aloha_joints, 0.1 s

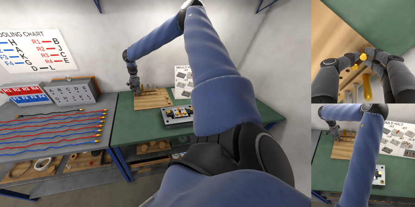R joints -55 138 31 92 -55 17 130, 834 -500 44, 7 -8 -99, 100 7 6, 9, tips 0 -19 177, 15 14 177, -15 11 177. Torso joints 663. Base. Head -44 40. Camera 119 -66 608, 55 -52 -65, -69 -72 0
[-0.967, 2.408, 0.543, 1.609, -0.966, 0.303, 2.276, 0.06, 0.000, -0.019, 0.177, 0.015, 0.014, 0.177, -0.015, 0.011, 0.177, 0.663, 0.000, 0.000, 0.000, -0.761, 0.699]

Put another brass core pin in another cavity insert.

[-0.938, 2.409, 0.542, 1.616, -0.982, 0.311, 2.268, 0.00, 0.000, 0.009, 0.162, 0.015, -0.004, 0.169, -0.015, -0.007, 0.168, 0.664, 0.000, 0.000, 0.000, -0.760, 0.699]
